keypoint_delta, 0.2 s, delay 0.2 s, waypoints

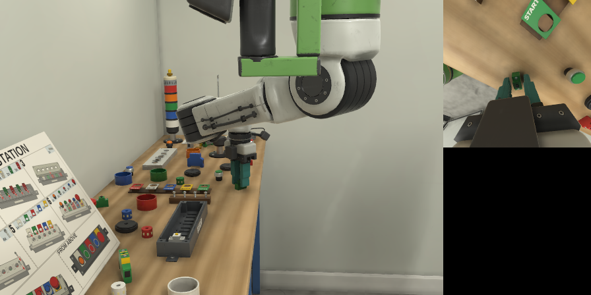R 46 434 1366, 0 100 0, -62 0 78, 29. Base. Camera 459, -1 23 97, 100 3 0

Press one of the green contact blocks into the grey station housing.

R500502500482501523518501478 B500500500
